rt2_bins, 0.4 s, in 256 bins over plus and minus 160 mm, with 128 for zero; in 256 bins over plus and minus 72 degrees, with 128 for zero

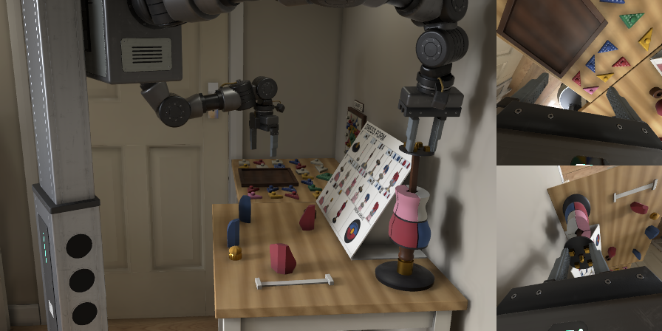R 472 -595 314, 11 21 -97, -88 48 0, 37. L 571 134 141, 0 0 -100, 0 -100 0, 110. Base. Camera -397 -1294 556, 52 81 -26, 84 -53 1

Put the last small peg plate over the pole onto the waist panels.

0 128 128 96 128 128 128 193 128 128 128 128 128 128 0 128 128 128
